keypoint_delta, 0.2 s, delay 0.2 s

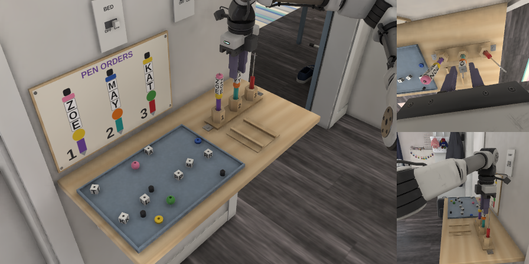R 105 533 888, 0 100 0, 65 0 76, 29. Camera 670, 0 65 76, 100 1 0

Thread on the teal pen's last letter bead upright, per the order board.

R498455495500499499499499500
